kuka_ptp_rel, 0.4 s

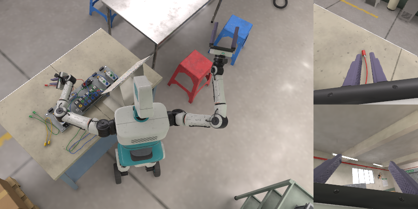R joints 38 144 -18 104 -16 -25 -14, 382 -534 862, 74 -25 62, -13 -96 -23, 128. L joints 69 60 -79 77 31 -72 -72, 604 603 116, 41 65 -65, 91 -30 27, 22. Torso joints 390. Base. Camera -562 187 1995, 41 -18 -90, -19 -98 10

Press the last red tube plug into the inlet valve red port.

L: PTP_REL {A1 -2.71, A2 -3.78, A3 -5.46, A4 -5.93, A5 -7.42, A6 4.59, A7 -8.99}
